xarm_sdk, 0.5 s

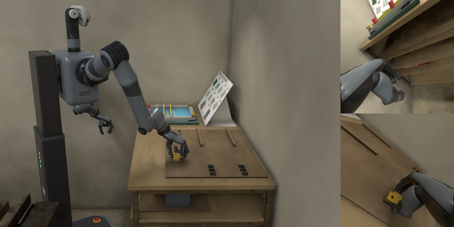R 354 -498 915, 0 1 -100, 86 -50 -1, 28, tips 17 27 123, 26 71 125, 6 72 124, -13 41 64. L 290 262 787, 1 0 -100, -100 0 -1, 30, tips 17 -24 124, 26 -70 125, 6 -70 125, -13 -41 66. Base. Camera -429 -1719 1597, 49 81 -31, 86 -52 1
right.set_servo_cartesian([353.7, -497.8, 915.2, -179.7, -0.3, 59.8])
right.set_gripper_position(249)
right.move_thumb(16.5, 26.6, 123.1)
right.move_index(25.7, 71.1, 124.7)
right.move_middle(5.6, 71.5, 123.9)
right.move_ring(-13.2, 40.6, 63.8)
left.set_servo_cartesian([289.6, 261.7, 787.4, -179.7, -0.1, -90.1])
left.set_gripper_position(264)
left.move_thumb(16.5, -23.7, 123.8)
left.move_index(25.6, -70.1, 124.9)
left.move_middle(5.6, -69.9, 124.9)
left.move_ring(-13.1, -40.6, 66.5)
base.move(0.0, 0.0, 0.0)

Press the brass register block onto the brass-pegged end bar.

right.set_servo_cartesian([353.8, -498.3, 937.8, -179.7, -0.3, 59.8])
right.set_gripper_position(116)
right.move_thumb(19.5, 53.5, 113.5)
right.move_index(24.8, 55.7, 120.8)
right.move_middle(5.6, 58.4, 120.0)
right.move_ring(-13.2, 40.6, 59.0)
left.set_servo_cartesian([289.2, 261.7, 787.6, -179.7, -0.1, -90.0])
left.set_gripper_position(265)
left.move_thumb(16.6, -23.5, 123.8)
left.move_index(25.5, -70.1, 124.9)
left.move_middle(5.6, -69.8, 124.4)
left.move_ring(-13.4, -40.7, 66.0)
